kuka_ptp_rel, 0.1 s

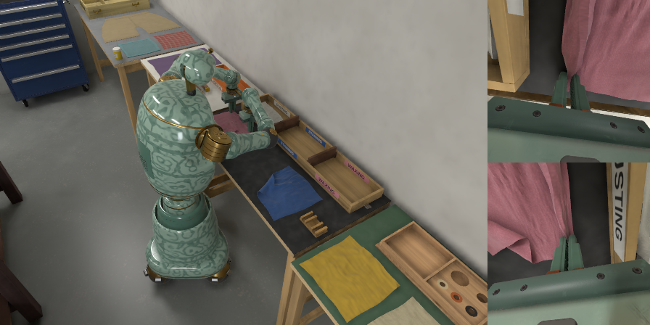R joints 80 -6 -75 80 108 -128 37, 465 94 14, 1 0 -100, 100 -2 1, 2. L joints 92 63 -89 114 113 -101 -8, 467 298 14, -1 0 -100, -100 3 1, 8. Torso joints 216. Base. Camera -321 -1174 1155, 37 63 -68, 86 -50 1

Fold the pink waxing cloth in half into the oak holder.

R: PTP_REL {A1 1.05, A2 0.27, A3 -0.16, A4 0.85, A5 1.58, A6 -0.47, A7 1.13}
R: GRIP(0.0)
L: PTP_REL {A1 1.09, A2 0.30, A3 0.19, A4 0.70, A5 1.47, A6 -1.20, A7 0.84}
L: GRIP(5.4)
